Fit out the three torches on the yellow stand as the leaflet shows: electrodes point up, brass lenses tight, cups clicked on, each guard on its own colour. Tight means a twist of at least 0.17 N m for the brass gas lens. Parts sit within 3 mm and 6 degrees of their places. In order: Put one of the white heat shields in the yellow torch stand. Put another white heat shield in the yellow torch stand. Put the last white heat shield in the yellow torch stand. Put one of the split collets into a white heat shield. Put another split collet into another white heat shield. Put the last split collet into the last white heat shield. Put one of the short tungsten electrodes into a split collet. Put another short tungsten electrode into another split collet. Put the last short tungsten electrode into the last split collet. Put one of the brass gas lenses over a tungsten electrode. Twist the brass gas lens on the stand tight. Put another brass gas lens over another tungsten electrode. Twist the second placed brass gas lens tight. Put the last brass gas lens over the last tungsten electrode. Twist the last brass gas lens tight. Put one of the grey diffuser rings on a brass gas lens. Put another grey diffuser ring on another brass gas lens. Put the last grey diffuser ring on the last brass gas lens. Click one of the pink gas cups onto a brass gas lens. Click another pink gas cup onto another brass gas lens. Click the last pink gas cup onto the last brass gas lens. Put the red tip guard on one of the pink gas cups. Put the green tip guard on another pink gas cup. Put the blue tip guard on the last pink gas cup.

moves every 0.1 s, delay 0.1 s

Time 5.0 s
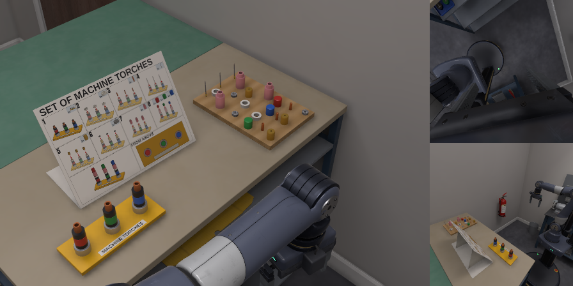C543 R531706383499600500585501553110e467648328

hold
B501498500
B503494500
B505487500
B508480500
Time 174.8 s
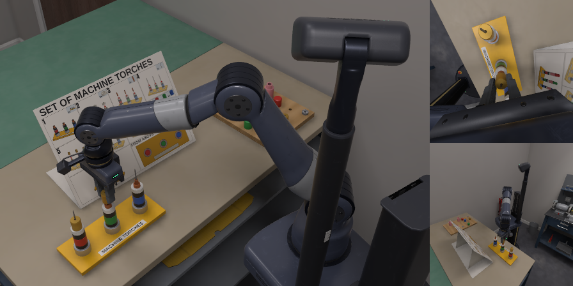C543 R429753476500600500428500569024e509666468

R501505500
R501505500
R502504500
R502503500
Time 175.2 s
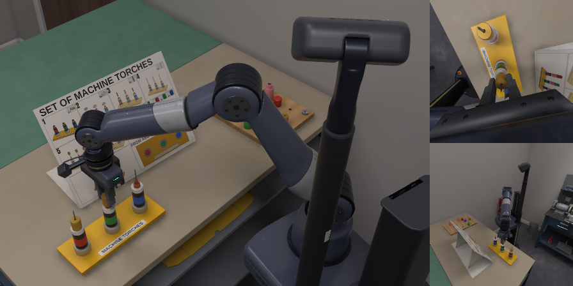C543 R429756476500600500428500569024e509666468

R501504501
R501503501
hold
hold
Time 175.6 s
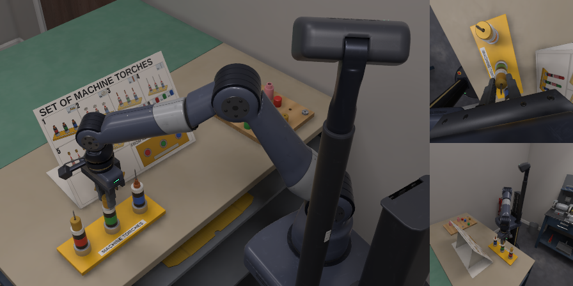C543 R429757476500600500428500569024e508666469

R501499500
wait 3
R501501500500524500500
R501502500500547500500
R501502500500556500500
R501502500500556500500
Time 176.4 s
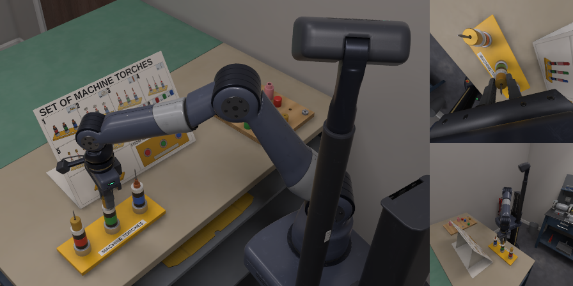C543 R429757476500600500465500594024e508666468

R501502500499556501500
R501502500499557501500
R501502501499556500500
R501502501499556500500
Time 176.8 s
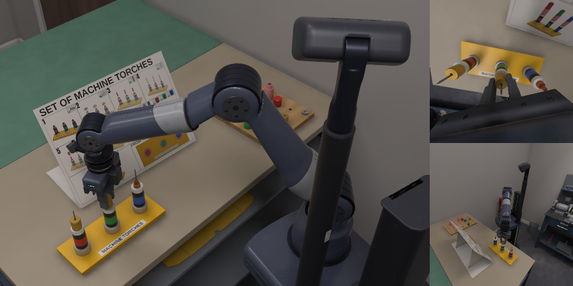C543 R429757476500600500555500583024e508666468

R501502501499557500500
R501502500499557500500
R501502500499557501500
R501502501499557501500
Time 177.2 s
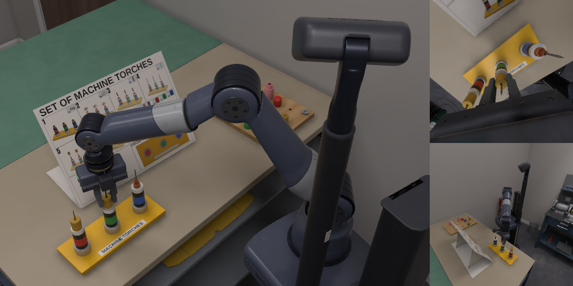C543 R429757476500600501597500524024e508667468

R501502501499557501500
R501502501500557501500
R501502501500556501500
R501502501500556501500
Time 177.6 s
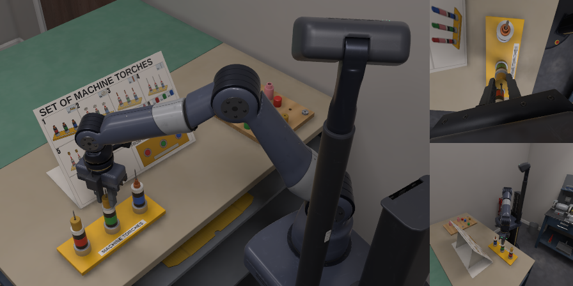C543 R429757476501600500582500443024e508667468

R501502501500557501500
R501502501500554501500
R501502501500533501500
R501502501500511500500
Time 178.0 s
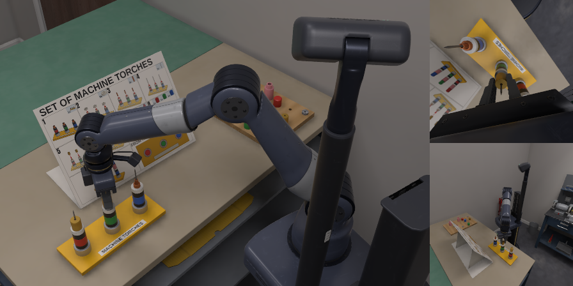C543 R429757476500600500518500402024e508667468

hold
hold
R501499500
hold
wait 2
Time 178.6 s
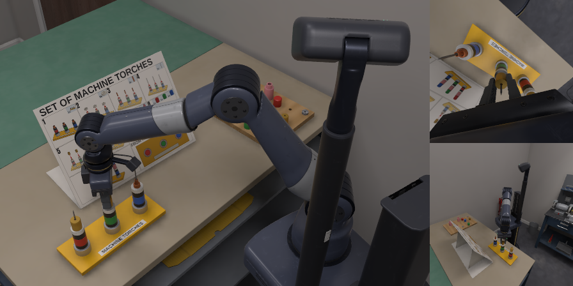C543 R429757476501600500514500401024e508667468

R501501501500475500510
R502502501500451500506
R502502500500442500500
R501500500500442501500
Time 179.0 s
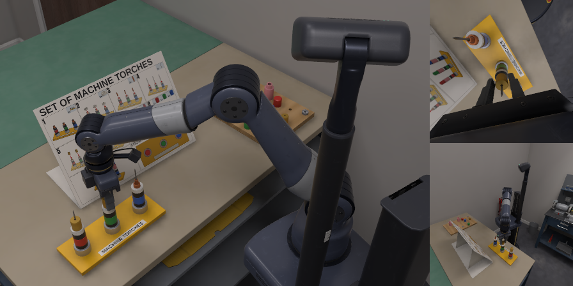C543 R429758476500600500566500425030e508667469

R501499500501441500500
R502499500501441500500
R501500500500441500500
R501499501500441500500
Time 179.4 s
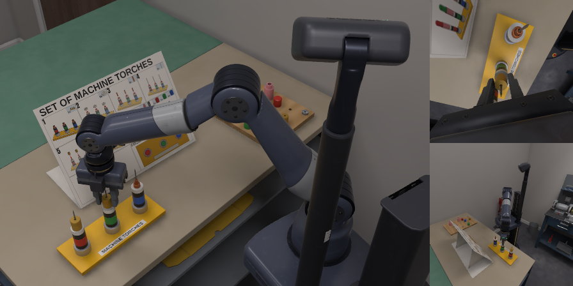C543 R429758476500600500600500505030e508667468

R501499500500441500500
R501499500501440500500
R501500500501440500500
R502500500500441500500
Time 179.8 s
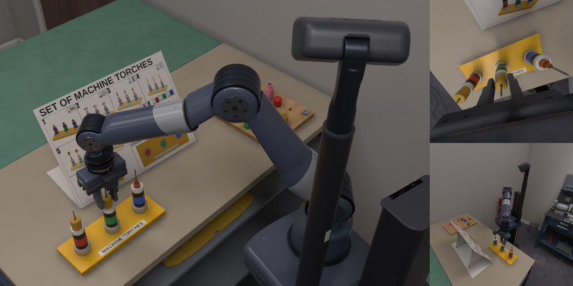C543 R429758476500600500559500581030e508667468

R502499500500441500500
R501499500501441500500
R501499500501441500500
R501500500501441500500
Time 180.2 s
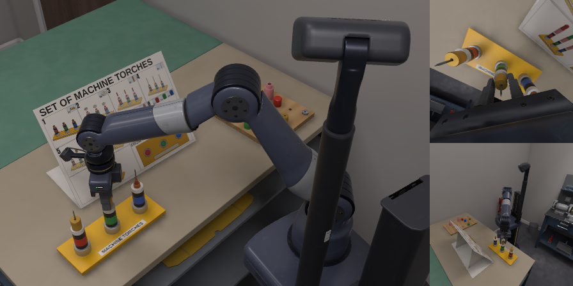C543 R429758476500600500474500597030e508667469

R501499500501441500500
R501499500500441500500
R501499500500441500500
R501500501501441500500
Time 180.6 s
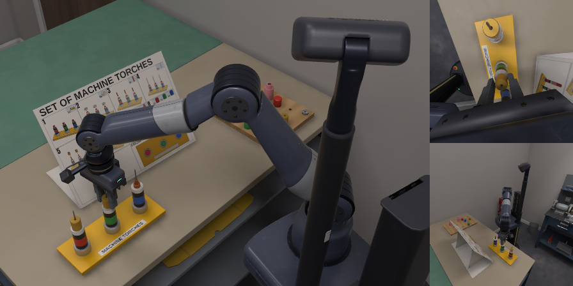C543 R429758476500600499408500540030e508667469

R501499500501441500500
R501499500501441500500
R501499500500441500500
R501499500500440500500
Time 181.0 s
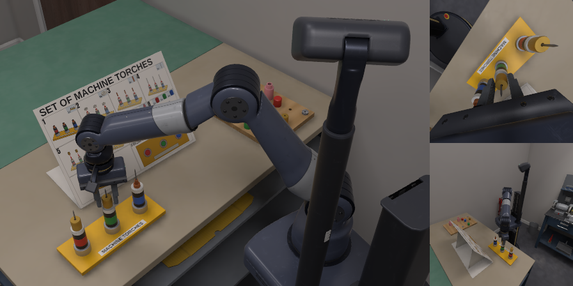C543 R429758476500600500411500454030e508667469

R501499500500441500500
R501499500501445500500
R501499500500465501500
R501499500500488501500
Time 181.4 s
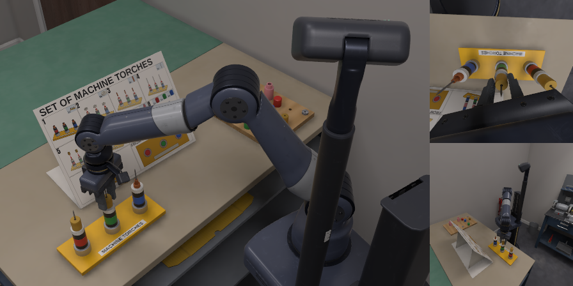C543 R429758476500600500466500406030e508667468

hold
R502500500500500500500
hold
hold
R501499500500525500487
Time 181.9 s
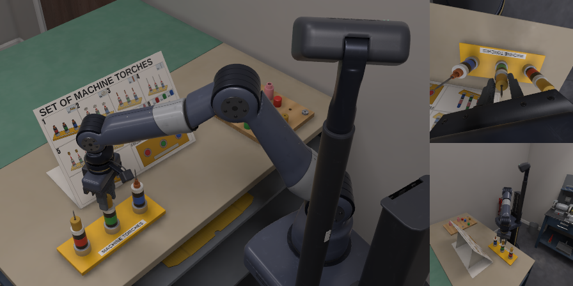C543 R429758476500600500463500407030e508667468

R501499500500550500500
R501500500499558500500
R501500501499558500500
R501500501500558500500
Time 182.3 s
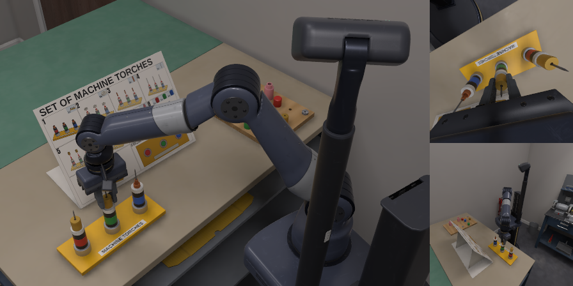C543 R429758476500600500409500458024e508667468

R501500501500560500492
R501500501499559500500
R501500501499559501500
R501500501500560501500
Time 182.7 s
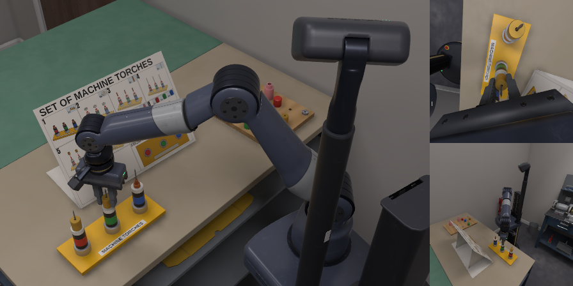C543 R429758476500600500410500544023e508667469

R502500501500560500500
R502500501500559500500
R502500501500560501500
R502500500500559501500
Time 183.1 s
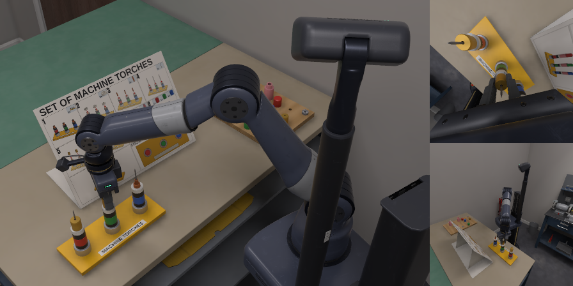C543 R429758476500600500479500598023e508667468

R502500500499560500500
R502500500499558500500
R502500500499559500500
R502500500499559500500
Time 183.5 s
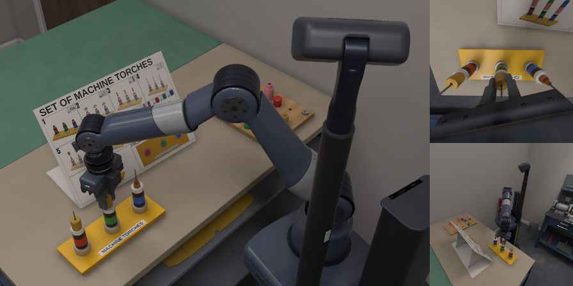C543 R429758476500600500563500577023e508667468

R502500500499559500500
R502500500499559501500
R502500500499559501500
R501500500499559501500
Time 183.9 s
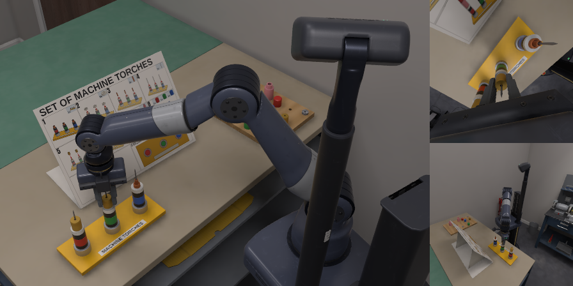C543 R429758476500600500600500499023e508667468

R501500500499559501500
R501500500499560501500
R501500500500559501500
R501500500500559501500
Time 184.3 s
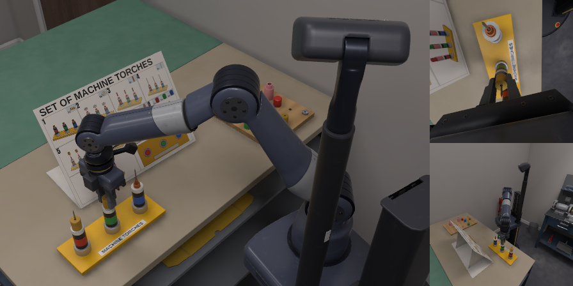C543 R429758476501600500552500415023e508667468

R501500500500554501500
R501500500500534501500
hold
R501500500500502500500
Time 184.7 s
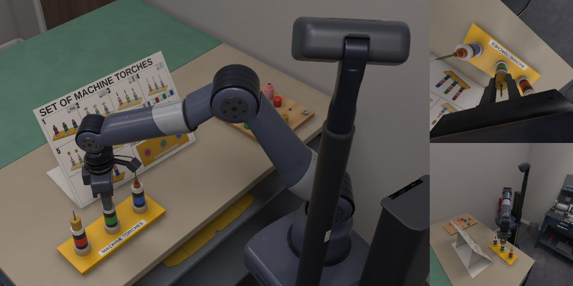C543 R429758476500600500514500401023e508667468

hold
hold
R501500500500475500510
R501500500500450500507
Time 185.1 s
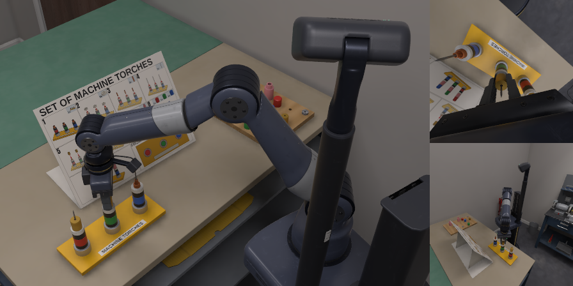C543 R429758476501600500528500404027e508667468

R501499501500441500500
R501499501500441501500
R501499500501440501500
R502499500501442500500
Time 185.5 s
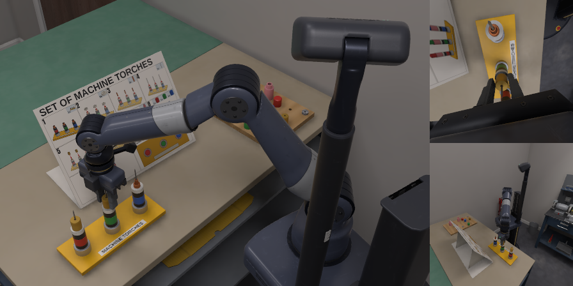C543 R429758476500600500592500461030e508667468

R501499500501440500500
R501499500500441500500
R501499500500440499500
R501499500501440500500
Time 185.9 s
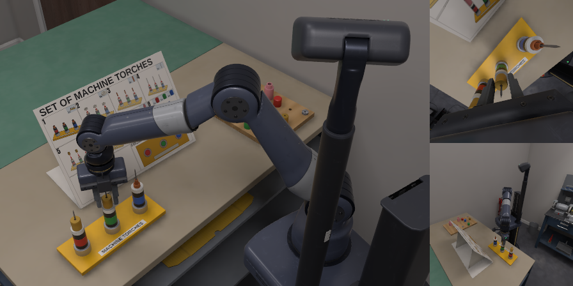C543 R429758476500600500588500548030e508667468

R501500500501441500500
R502499500500442500500
R501500500500441500500
R501499500501441500500
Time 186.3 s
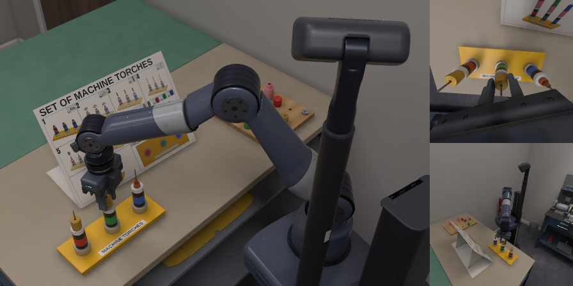C543 R429758476500600500518500598030e508667469

R501499500501440500500
R501499500500440500500
R501499501500441500500
R501500500501441500500
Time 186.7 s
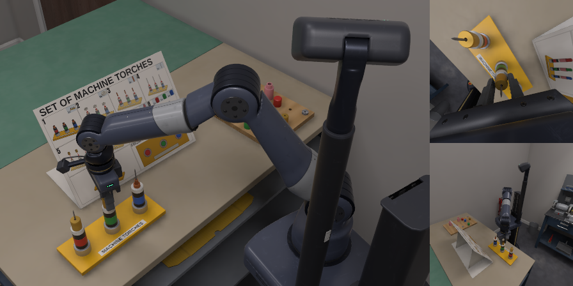C543 R429758476500600499434500575030e508667469

R502500500501441500500
R502499500501441500500
R501499500501442500500
R501499500500441500500
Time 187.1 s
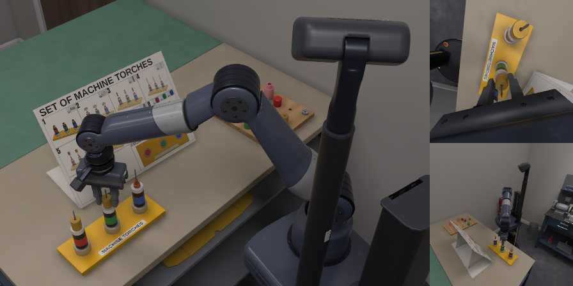C543 R429758476500600500400500496030e508667468

R501499500500440500500
R501499501500440500500
R501499500501440500500
R501499500501445500500
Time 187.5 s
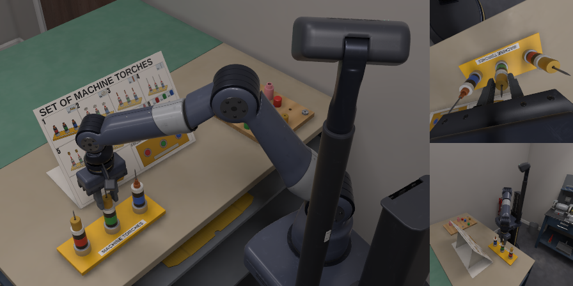C543 R429758476501600500441501419030e508667469

R501499500500466501500
hold
R501499500500498500500
hold
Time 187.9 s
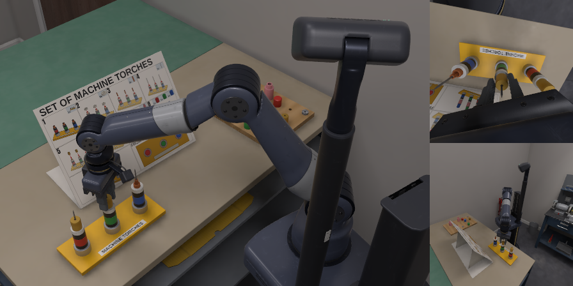C543 R429758476500600500469500405030e508667468

R501500500
hold
hold
R501499500500525500487
R501499500499550500500
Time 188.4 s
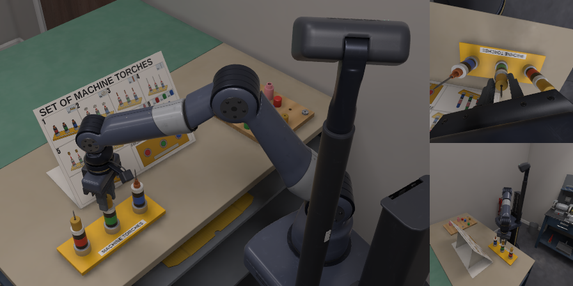C543 R429758476500600500455500411030e508667468

R501499500499559500500
R501499501500559500500
R501499501500559500500
R501499500500560501500
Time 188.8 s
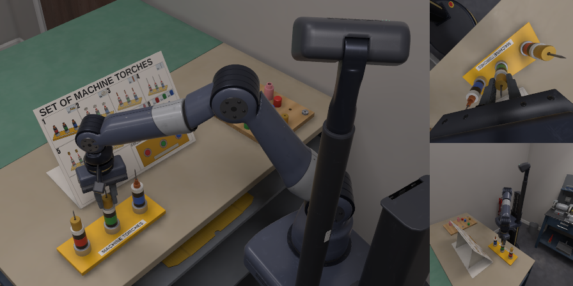C543 R429758476501600500402500480024e508667469

R501499500500559501490
R501499500499560500500
R501499500499559501500
R501499501500560501500
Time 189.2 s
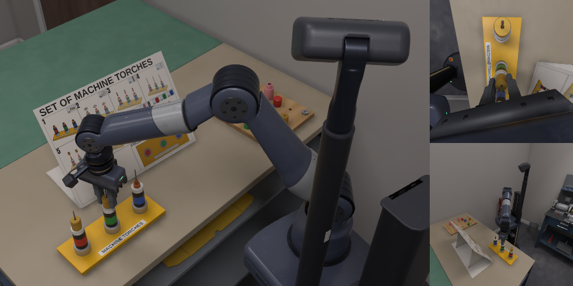C543 R429758476500600500422500563024e508667468

R502499501499560500500
R502499501499559500500
R502499500500559500500
R502499500500559500500
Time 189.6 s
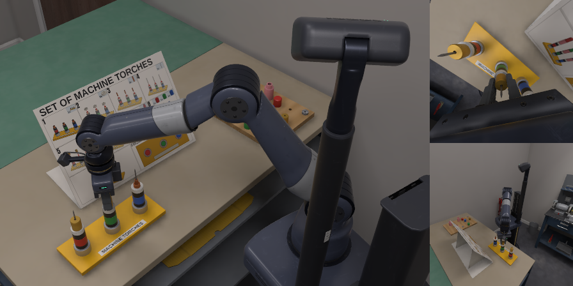C543 R429758476500600500502500600024e508667468

R502499500499558500500
R502499500499559501500
R502499500499559501500
R502499500499560500500
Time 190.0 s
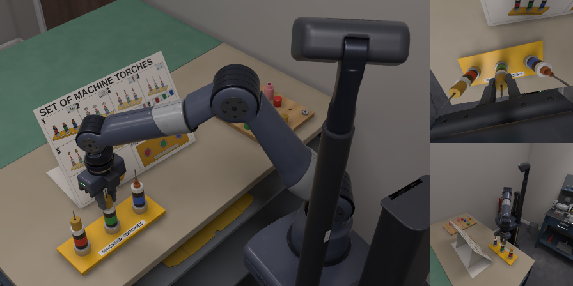C543 R429758476500600500578500562024e508667468

R502500500499560500500
R502500500499559501500
R501500500499558501500
R501500500499560501500
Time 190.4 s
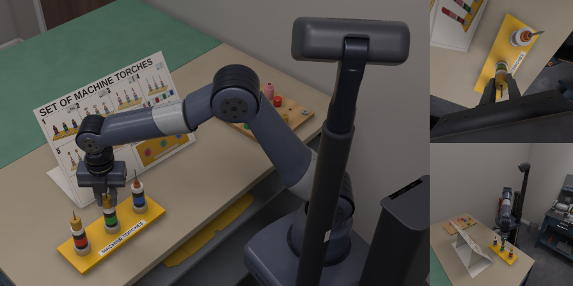C543 R429758476500600500597500477024e508667468

R501500500500560500500
R501500500500560500500
R501500500500559500500
R501500500500555501500
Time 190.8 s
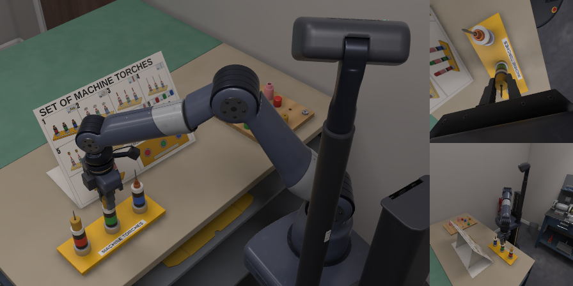C543 R429758476501600500534500406024e508667468

R501500500500535501500
hold
R501500500500502500500
hold
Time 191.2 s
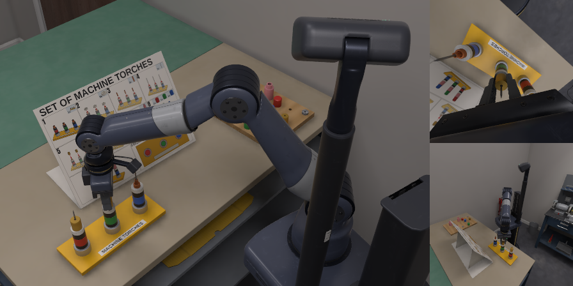C543 R429758476500600500513500401024e508667468

hold
R501500500500475500510
R501500500500450500506
R501499501500440500500
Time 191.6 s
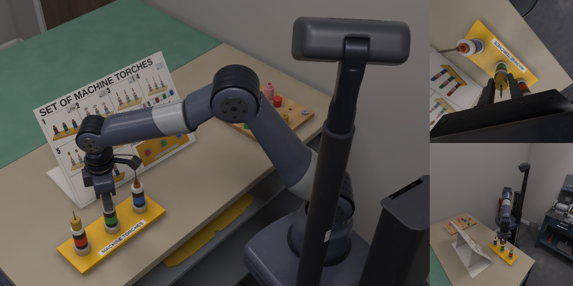C543 R429758476500600500547500412033e508667468

R502498501500440500500
R501499500501441500500
R501499500501441500500
R501499500500440500500
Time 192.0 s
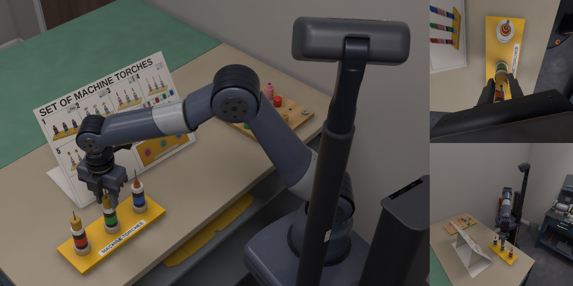C543 R429758476500600500600500493030e508667468

R501499500500440500500
R501500500500441500500
R501499500500441500500
R502499500501441500500
